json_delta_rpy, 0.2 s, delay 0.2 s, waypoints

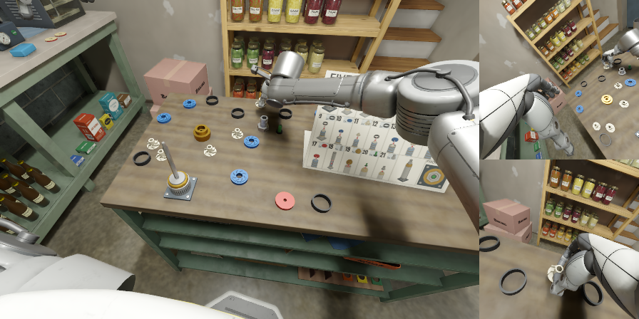R 808 139 51, -1 32 -95, 100 3 0, 4, tips 17 36 122, 19 65 123, 7 47 72, -11 44 64. L 474 466 413, 0 0 -100, -100 0 0, 104, tips 9 10 133, 25 -112 135, 6 -113 135, -11 -113 131. Base. Camera 130 25 511, 62 18 -76, 28 -96 0

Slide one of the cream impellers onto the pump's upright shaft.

{"right": {"position": {"x": -75.4, "y": 24.9, "z": 49.3}, "rotation": {"roll": -0.1, "pitch": 0.2, "yaw": 3.9}, "grip": 0.01, "thumb": {"thumb_x": 0.0, "thumb_y": 5.9, "thumb_z": -1.0}, "index": {"index_x": 1.0, "index_y": -5.1, "index_z": -2.1}, "middle": {"middle_x": 0.0, "middle_y": 0.6, "middle_z": -2.3}, "ring": {"ring_x": 0.0, "ring_y": 1.3, "ring_z": -2.2}}, "left": {"position": {"x": -0.3, "y": 0.1, "z": 0.3}, "rotation": {"roll": 0.1, "pitch": -0.1, "yaw": 0.0}}}
